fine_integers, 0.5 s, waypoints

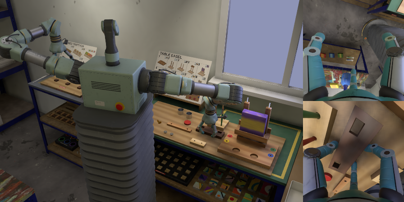R 388 -430 29, 9 -2 -100, -96 26 -9, 66, tips 0 -49 146, 29 20 146, -33 21 146. L 243 460 441, 0 0 -100, 48 -88 0, 142, tips 0 82 147, 71 -41 147, -71 -41 147. Base. Camera -1136 -600 1131, 81 29 -50, 32 -95 -3
38814,-42984,2949,-18735,24459,-1112,6643,0,-4946,14650,2932,1996,14572,-3258,2092,14565,24322,45953,44074,30419,7713,-22,14210,0,8199,14658,7111,-4102,14653,-7107,-4099,14655,0,0,0

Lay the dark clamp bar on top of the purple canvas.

38776,-43061,4795,-18733,24452,-1122,5013,0,-3729,14543,2353,1099,14374,-2879,1381,14466,24324,45955,44075,30434,7718,-16,14210,0,8201,14656,7112,-4102,14652,-7112,-4101,14653,0,-1,-1
